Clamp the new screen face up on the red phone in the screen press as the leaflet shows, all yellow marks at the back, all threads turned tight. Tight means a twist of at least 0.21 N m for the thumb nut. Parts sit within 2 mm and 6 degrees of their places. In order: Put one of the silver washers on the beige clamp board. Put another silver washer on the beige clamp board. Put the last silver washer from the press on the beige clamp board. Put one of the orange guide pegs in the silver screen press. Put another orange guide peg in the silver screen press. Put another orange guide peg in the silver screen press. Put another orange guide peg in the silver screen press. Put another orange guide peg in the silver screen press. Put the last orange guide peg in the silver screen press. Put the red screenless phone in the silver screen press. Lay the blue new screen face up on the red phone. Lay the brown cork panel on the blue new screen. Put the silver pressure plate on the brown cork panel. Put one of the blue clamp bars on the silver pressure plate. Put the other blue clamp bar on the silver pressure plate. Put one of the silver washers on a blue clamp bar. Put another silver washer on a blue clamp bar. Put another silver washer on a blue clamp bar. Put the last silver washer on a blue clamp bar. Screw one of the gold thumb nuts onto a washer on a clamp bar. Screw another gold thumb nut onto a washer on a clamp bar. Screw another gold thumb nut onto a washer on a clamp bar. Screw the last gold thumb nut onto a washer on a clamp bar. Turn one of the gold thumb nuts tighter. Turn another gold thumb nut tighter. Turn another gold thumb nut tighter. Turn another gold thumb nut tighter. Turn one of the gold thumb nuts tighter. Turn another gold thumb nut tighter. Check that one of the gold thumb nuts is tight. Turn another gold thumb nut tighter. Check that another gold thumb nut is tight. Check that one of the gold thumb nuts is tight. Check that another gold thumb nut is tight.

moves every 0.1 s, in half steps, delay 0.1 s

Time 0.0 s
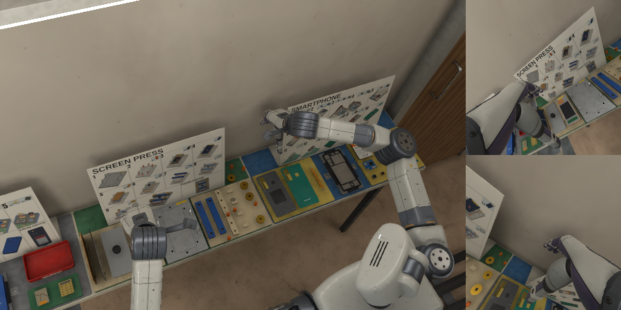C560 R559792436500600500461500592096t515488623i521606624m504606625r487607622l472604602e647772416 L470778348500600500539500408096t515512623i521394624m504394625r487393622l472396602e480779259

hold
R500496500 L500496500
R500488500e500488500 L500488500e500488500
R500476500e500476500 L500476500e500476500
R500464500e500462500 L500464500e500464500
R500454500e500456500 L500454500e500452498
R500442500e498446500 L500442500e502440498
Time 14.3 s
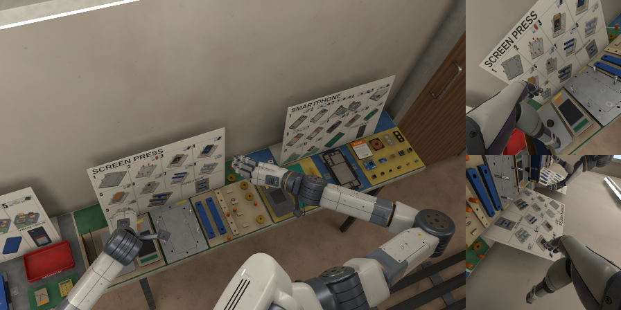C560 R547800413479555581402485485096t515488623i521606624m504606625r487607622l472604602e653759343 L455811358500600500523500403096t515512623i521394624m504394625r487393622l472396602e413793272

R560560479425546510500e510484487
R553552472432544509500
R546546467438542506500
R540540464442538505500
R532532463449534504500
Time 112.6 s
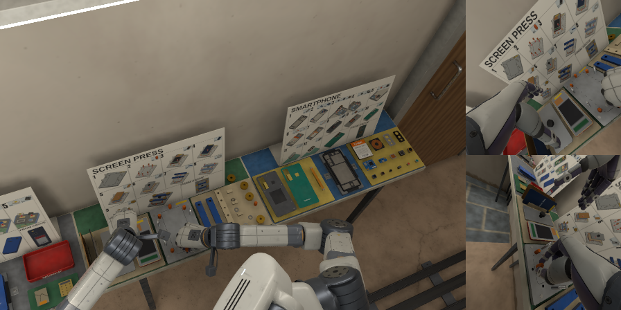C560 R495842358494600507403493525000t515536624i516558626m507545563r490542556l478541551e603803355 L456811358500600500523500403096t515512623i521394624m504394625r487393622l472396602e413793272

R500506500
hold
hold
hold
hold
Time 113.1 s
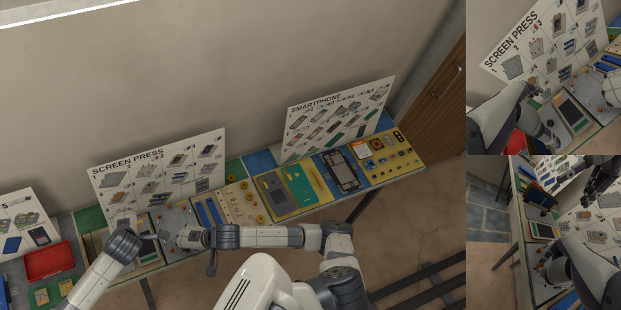C560 R495843358494600507403493525000t515536624i516558626m507545563r490542556l478541551e603803354 L455811358500600500523500403096t515512623i521394624m504394625r487393622l472396602e413793272

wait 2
R500504500
R502510500
R502512500
R502508500
R500504500
hold
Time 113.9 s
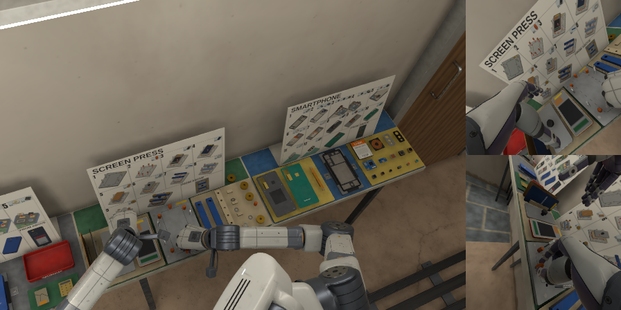C560 R495845358494600507403493525000t515536624i516558626m507545563r490542556l478541551e604804354 L455811358500600500523500403096t515512623i521394624m504394625r487393622l472396602e413793272

hold
hold
hold
R500502498
R500506498
R500510498
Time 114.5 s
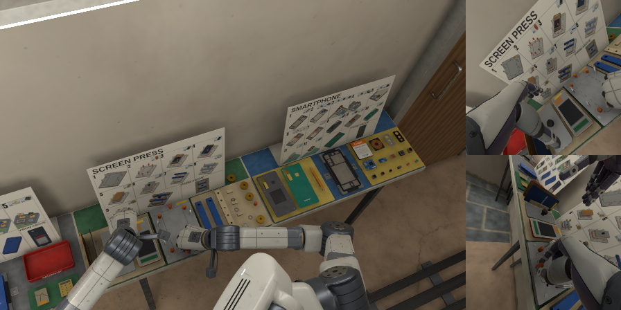C560 R495846357494600507403493525000t515536624i516558626m507545563r490542556l478541551e604804353 L455811358500600500523500403096t515512623i521394624m504394625r487393622l472396602e413793272

R500510500
hold
hold
hold
Rt501507498i501493498
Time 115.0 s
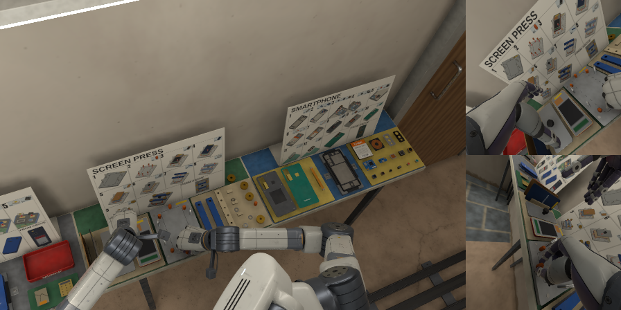C560 R495847357494600507403493525000t515536624i516558626m507545563r490542556l478541551e604804353 L455811358500600500523500403096t515512623i521394624m504394625r487393622l472396602e413793272

Rt500501500i500499500
Rt500498500i500502500
R500502500t500496500i500504500
Rt500494499i499506499m500500502r500499502l500500502
Rm500498504r500499504l500499503
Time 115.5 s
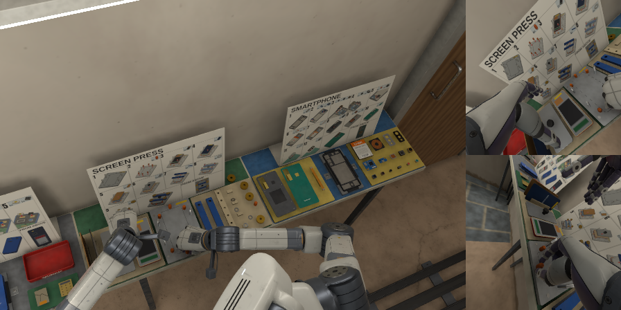C560 R495847357494600507403493525007t515532624i516562626m507545563r490542557l478541552e604804353 L455811358500600500523500403096t515512623i521394624m504394625r487393622l472396602e413793272

Rt500497500i499502500m500498507
Rm499500505r500499506l501499505
Rm499500504
Rm500501503r500500504l501499504
Rm500500502r500500502l500500502
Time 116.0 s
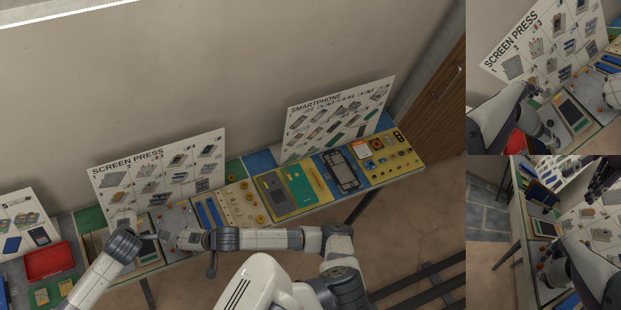C560 R495847357494600507403493525011t515529624i515565626m506544571r490540565l479539558e604804353 L455811358500600500523500403096t515512623i521394624m504394625r487393622l472396602e413793272

Rm500500502r500500502
Rm500500502l500500501
R500498500t500498500i500502500m500500502
R500488500m500500502
R502476500
R511462508502498500500
R525456520504496499500
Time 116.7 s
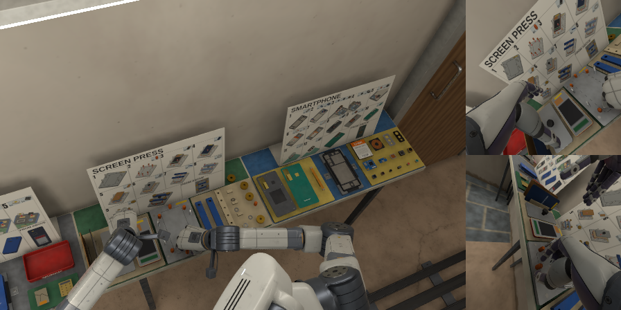C560 R495844357494600507403493525013t515527624i515566626m506544574r490540566l479539560e604803354 L455811358500600500523500403096t515512623i521394624m504394625r487393622l472396602e413793272

R552468541509492497500
R578486557513490496500
R592500568515488496500
R594504570514486498500
R594504570514484498500e587424502
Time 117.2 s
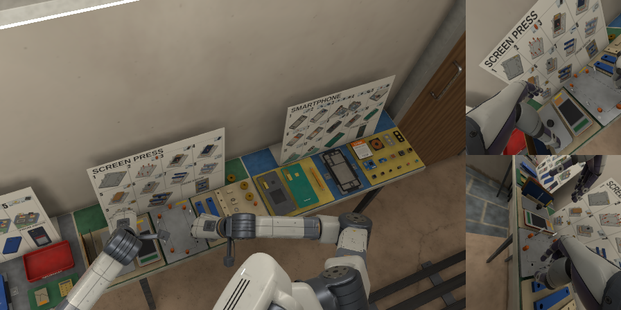C560 R511839369496599516402493517013t515527624i515567626m506544574r490540566l479539560e621791357 L455811358500600500523500403096t515512623i521394624m504394625r487393622l472396602e413793272

R594504568515486496500
R594504570515486496500
R596506570515486496500
R596504570515486496500
R596504568515486496500
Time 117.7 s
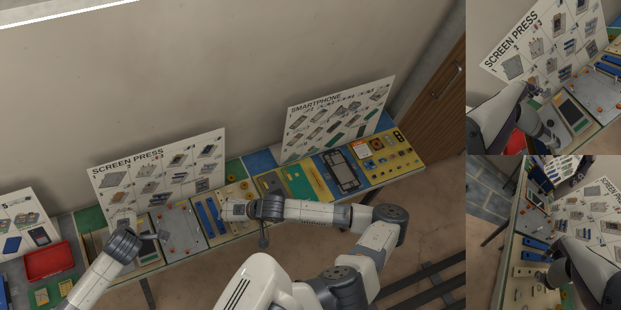C560 R533840387495596527400494503013t515527624i515567626m506544574r490540566l479539560e638773355 L455811358500600500523500403096t515512623i521394624m504394625r487393622l472396602e413793272

R583502562514488498500
R569502552512490498500
R549502538509492497500
R532502525
R518502513502498498500
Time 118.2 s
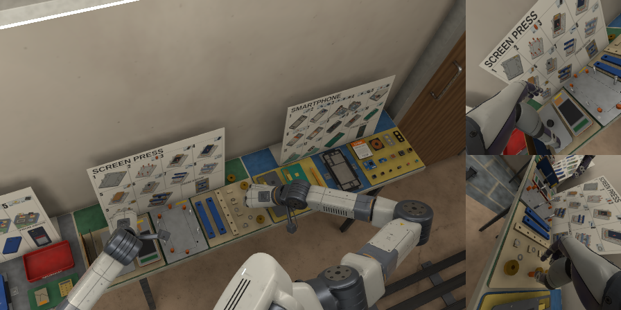C560 R550840400494593536400496494013t515527624i515567626m506544574r490540566l479539560e645764353 L455811358500600500523500403096t515512623i521394624m504394625r487393622l472396602e413793272

R511502506502498500500
hold
hold
hold
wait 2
R500514500
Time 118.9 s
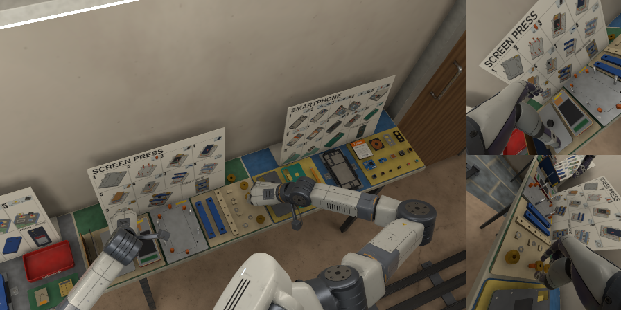C560 R552841401494593537400496493013t515527624i515567626m506544574r490540566l479539560e645763353 L455811358500600500523500403096t515512623i521394624m504394625r487393622l472396602e413793272

R500526502
R500530502
R498520502
R500512500
R500508500
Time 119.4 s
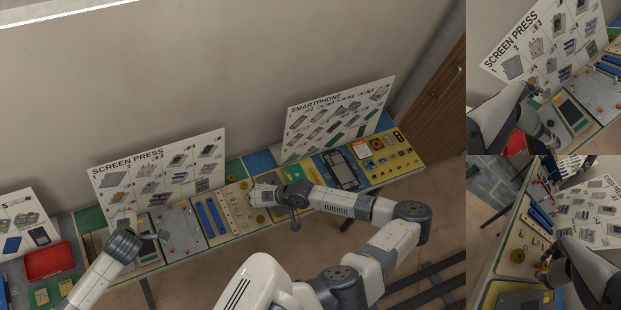C560 R552846402494593537400496493013t515527624i515567626m506544574r490540566l479539560e644766353 L455811358500600500523500403096t515512623i521394624m504394625r487393622l472396602e413793272

hold
hold
hold
Rt500506500i500494500
hold
Rt500506500i500494500
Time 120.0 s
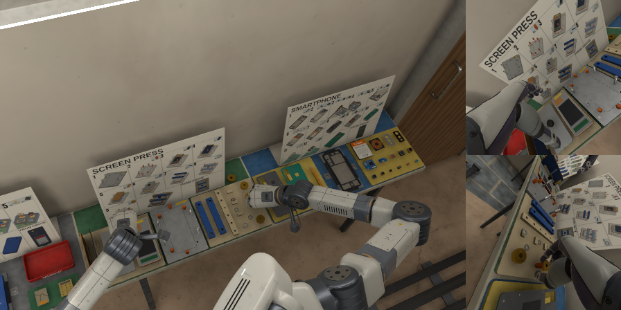C560 R552846402494593537400496493007t515531625i515562626m506544574r490540566l479539560e644766353 L455811358500600500523500403096t515512623i521394624m504394625r487393622l472396602e413793272

Rt500505500i501494500
Rt500505500i501494500
Rt500505500i501493500
Rt501503498i501495498m500500499
Rt501507497i501491496m500500497r500500498l500500498
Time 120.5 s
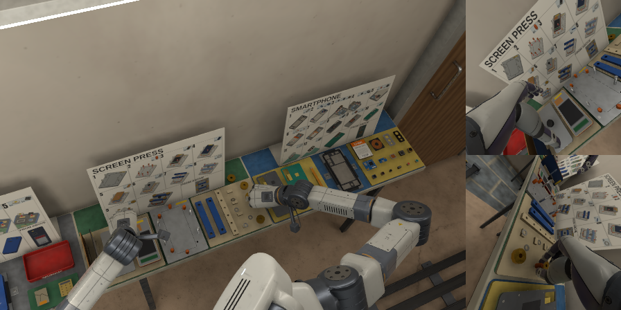C560 R552846401494593537400496493001t515535625i516558627m506544574r490540566l479539560e644766353 L455811358500600500523500403096t515512623i521394624m504394625r487393622l472396602e413793272

Rt502512495i502488494r500500497l501500497
Ri502489496m500500497r500500497
Rm500500497r500500497l501501497
Rt501511497m500500497r500500497
Rm500500497r500500497l500500498
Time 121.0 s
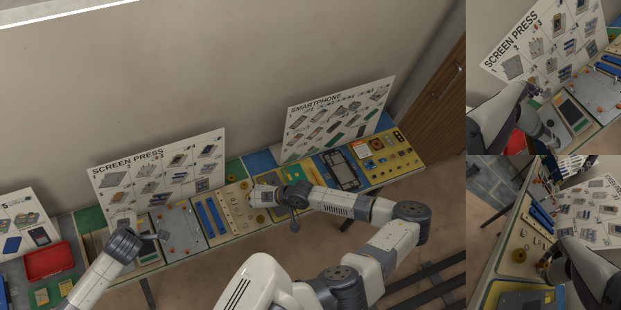C560 R552846402494593537400496493000t515536624i516557626m507544569r490540562l479540555e644766353 L455811358500600500523500403096t515512623i521394624m504394625r487393622l472396602e413793272

Rm500500497r500500497l500500498
hold
Rm500500497r500501497l500501498
R500492500
R500480500m500500497l500501498
R485474490500502498500m500501498r499501499
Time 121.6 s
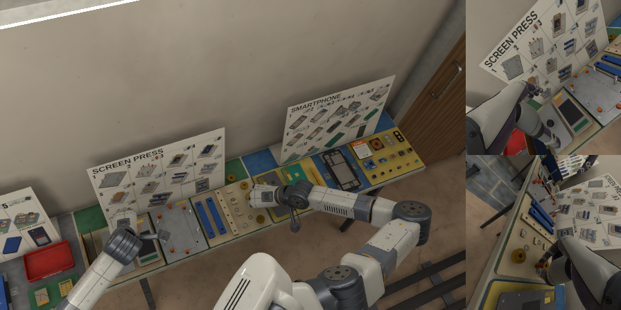C560 R552845401494593537400496493000t515535624i516557626m507544564r490541557l479541552e644766353 L455811358500600500523500403096t515512623i521394624m504394625r487393622l472396602e413793272

R460478471500506498500
R429484450500512500500
R411486437500516500500m500500499r500501499l500501500
R400486431500518500500
R398484431500518500500
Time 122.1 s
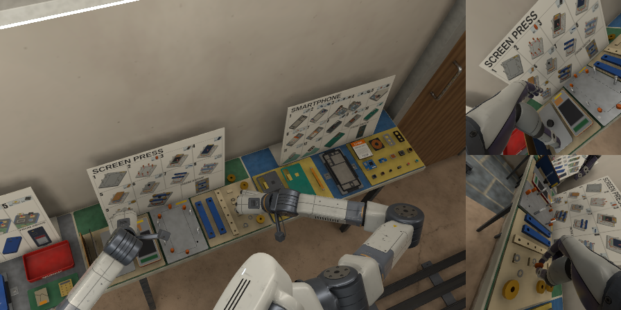C560 R536841390498593537400497502000t515536624i516557626m507545563r490542556l478542551e638775354 L455811358500600500523500403096t515512623i521394624m504394625r487393622l472396602e413793272

R400484431502518500500e427582511
R400482431502518500500
R400484431500518500500
R398484431500518500500
R411498437500516500500
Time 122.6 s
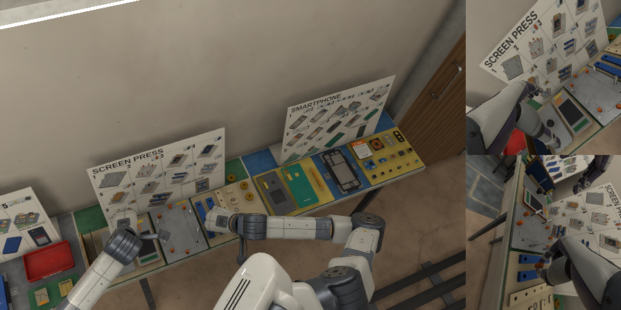C560 R512837373503593537402497517000t515536624i516557626m507545562r490542556l478542551e617796355 L455811358500600500523500403096t515512623i521394624m504394625r487393622l472396602e413793272

R431518450500512500500
R460534471
R482534487500502500500
R496524497
R500516500
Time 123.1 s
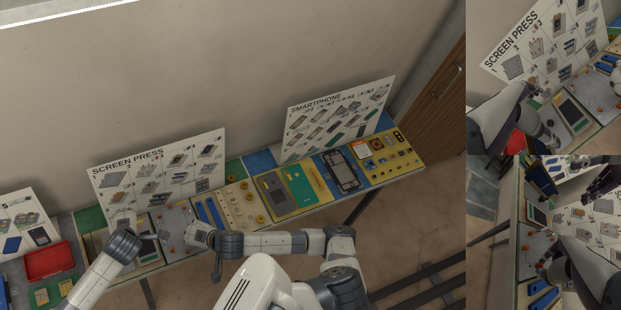C560 R503842366505593537403496523000t515536624i516557626m507545562r490542556l478542551e606805352 L455811358500600500523500403096t515512623i521394624m504394625r487393622l472396602e413793272

hold
hold
R500502500
hold
hold
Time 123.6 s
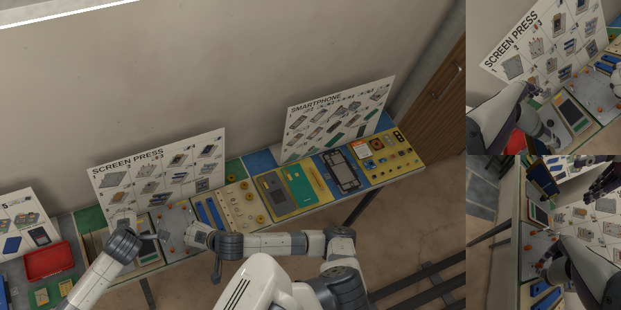C560 R503844366505593537403496523000t515536624i516557626m507545562r490542556l478542551e606805351 L455811358500600500523500403096t515512623i521394624m504394625r487393622l472396602e413793272

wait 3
R500504502
R500508502
R500510502t502511497r500501500
R500508500
hold
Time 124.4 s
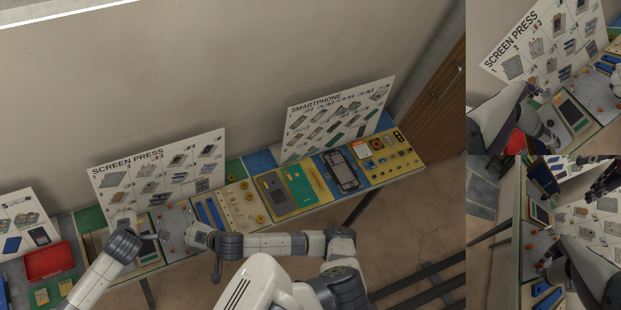C560 R503845367505593537403496523000t515536624i516557626m507545562r490543556l478542551e606805351 L455811358500600500523500403096t515512623i521394624m504394625r487393622l472396602e413793272

hold
hold
R500502500
R500504500
R500506500
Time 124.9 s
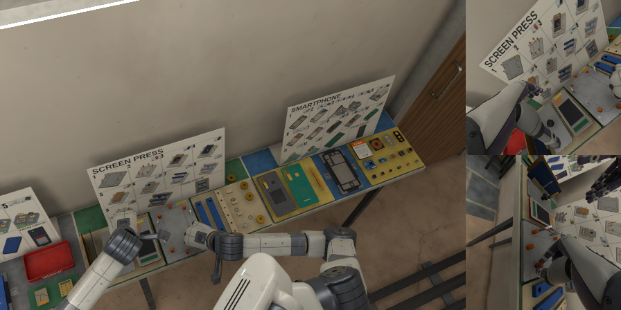C560 R503846367505593537403496523000t515536624i516557626m507545562r490543556l478542551e606805351 L455811358500600500523500403096t515512623i521394624m504394625r487393622l472396602e413793272

R500510500
R500510500
hold
hold
Rt502509497i501490496
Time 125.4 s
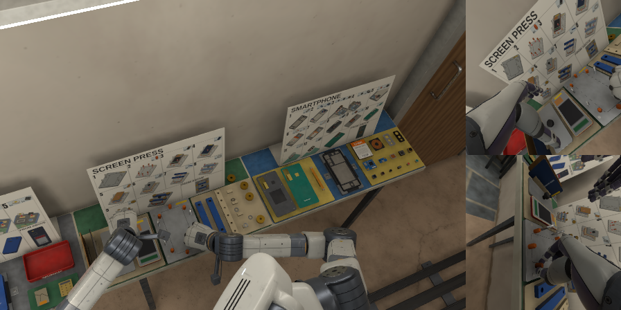C560 R503847367505593537403496523000t515536624i516557626m507545562r490543556l478542551e606806350 L455811358500600500523500403096t515512623i521394624m504394625r487393622l472396602e413793272

Rt501504499i501496499
Rt500499500i500501500
Rt500497500i500503500
Rt500495500i499504500
Rt500494500i499507500m500499504r500499502l501498502
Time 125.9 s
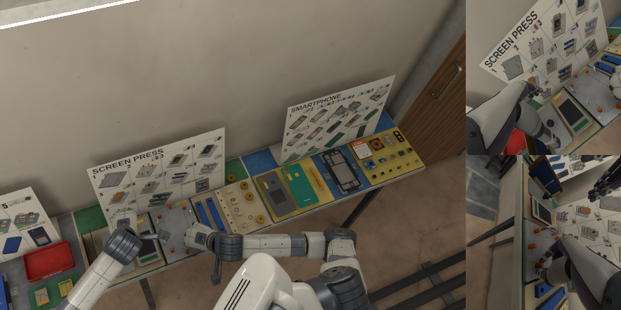C560 R503847367505593537403496523005t515532624i516560626m507545562r490543556l478542551e606806350 L455811358500600500523500403096t515512623i521394624m504394625r487393622l472396602e413793272

Rt500497500i499505500r500497504l500499503
Ri500502500m500499508r500498506l501498505
Rr500499503l500499504
Rr500500502
Rm499500502r500500502l500500502
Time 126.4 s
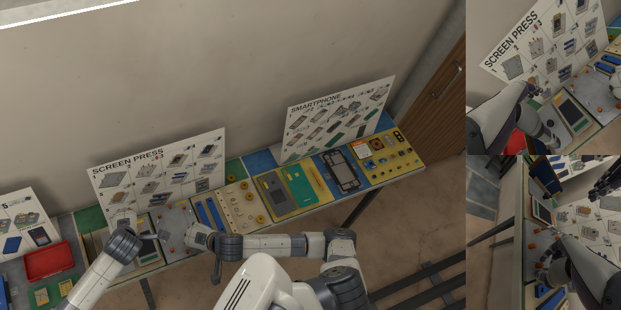C560 R503847367505593537403496523010t515529624i516565626m507543571r490540563l478540557e606806350 L455811358500600500523500403096t515512623i521394624m504394625r487393622l472396602e413793272

Rm499500502
Rm500500502r500500502l500500502
Rm500500502r500500502
Rr500500502l501500501
Li501500500r500505501
Lm501500500r500528499l501515506
Li502500500m502500500r501560478l505546502
Lr502558452l507563477
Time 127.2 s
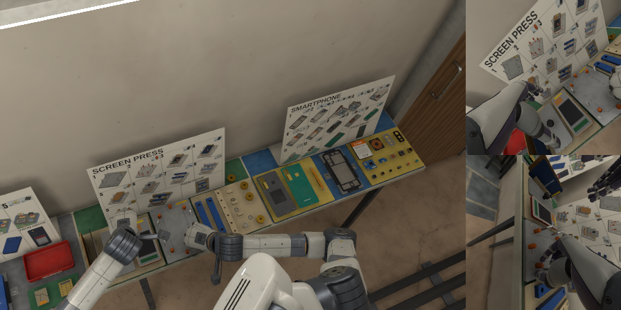C560 R503847367505593537403496523010t515529624i516565626m506543574r490540566l479540559e606806350 L455811358500600500523500403096t515512623i522395624m505394625r486428618l473416609e413793272

Lr504532448l506545454
Lr502506468l503516461
Ll501501482
Lr500500498l500499494
R500496500 L500506502500508500500t500491501i500508501m500509500r500500499l501500496
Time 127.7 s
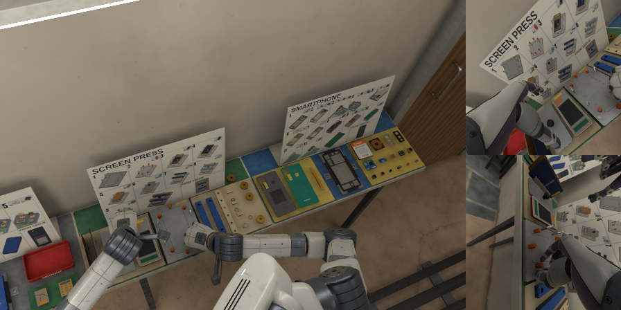C560 R503847367505593537403496523010t515529624i516565626m506543574r490540566l479540559e606806350 L455811358500600500523500403096t515512623i523394624m506394625r490460567l478462563e413793272

R500486500 L503520505500526500500t500489501m500511500
R502468500 L505534509500546500500t500493501i501507501m500505500
R506446503e500482522 L504546511500562500500t500498500i501501500m500501500l500500499
R518436513496494499500 L504552515502572498500t500491501i500505501m500504500r500500499l500500498
R545442536486476496500 L506556515502574498500t500497500i500501500m500501500r499500500l500500499
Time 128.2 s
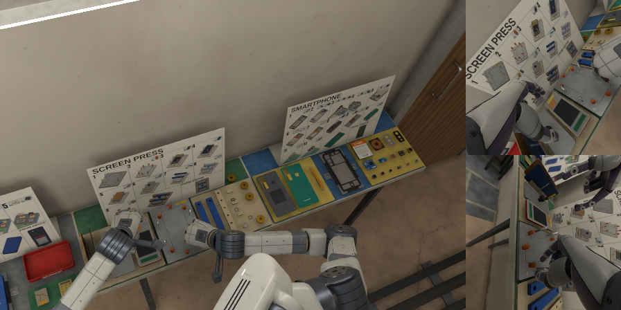C560 R504838367505593537402496522010t515529624i516564626m506543574r490540566l479540559e607802354 L456819360500600500485500401082t515501625i524404626m506403625r490460566l479461559e410791267

R572452556477460494500 L507556517502576498500t500491501i500504500m500505500r500500499l500500499
R588460567471454493500 L507554517502574498500t500504499i500499499m501500500r500500501l500500501
R592466570468454495500 L507554517502574498500
R590470571468454497500e561424510 L508554515502572498500t500506499m500498500
R586470571470454497500e540448502 L506554513502572500500
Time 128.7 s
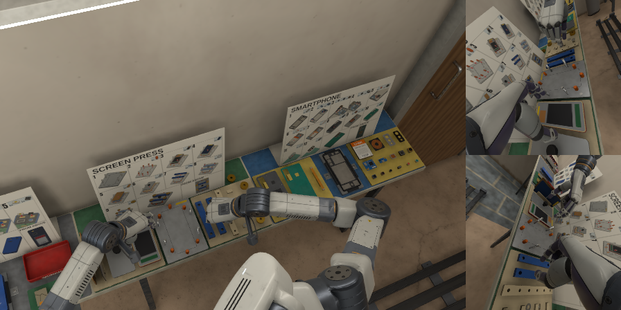C560 R523829381501598517401503487010t515529624i516564626m506543574r490540566l479540559e626779363 L458833364501600500431501428081t515501624i524405625m507405625r490460566l479461560e410789272

R573474560472458498500 L504546511500562500500
R557478548478468498500 L504534511500550500500
R540488531486478498500 L503524507500534500500
R523492518492486499500 L501514504502520500500
R513496508 L500508500502512500500
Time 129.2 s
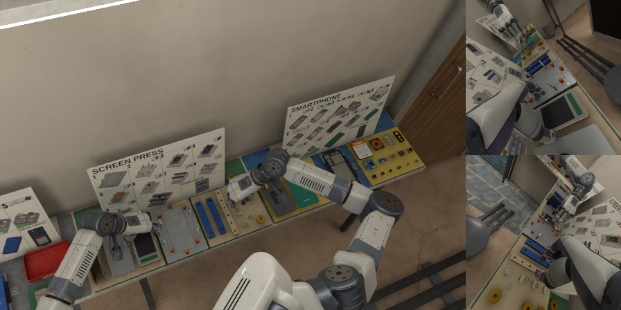C560 R535825391500600502407500463010t515529624i516564626m506543574r490540566l479540559e628774364 L459841366501600500409501458082t515502624i524405625m506405625r490460566l479461560e414790280

R507496505496496499500 L500504500500506500500
R504500503 L500502500
hold
hold
hold
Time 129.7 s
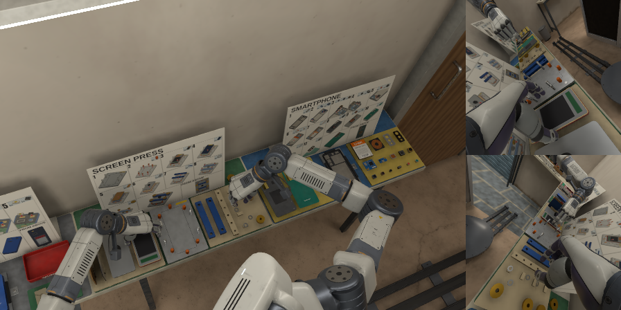C560 R536824391500600500408500461010t515529624i516564626m506543574r490540566l479540559e628774364 L459841366501600500408501461082t515502624i524405625m506405625r490460566l479461560e414791281

hold
L500516500
L498532500
L500536500
L500526502
L500514502
L498510500
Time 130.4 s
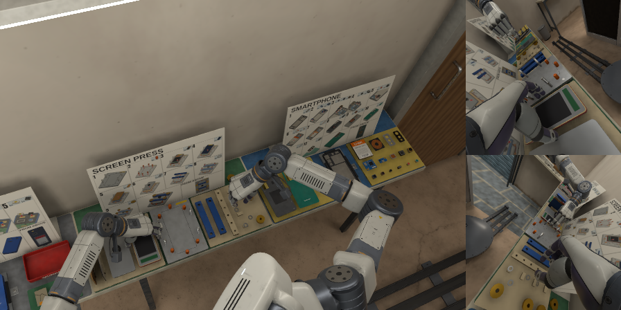C560 R536824391500600500408500461010t515529624i516564626m506543574r490540566l479540559e628774364 L459847366501600500408501461082t515502624i524405625m506405625r490460566l479461560e416793281

hold
hold
Lt500493500i500506500m500505500
L500502500500502498500
Li500506500m500505500
Lt500493500i500506500m500505500
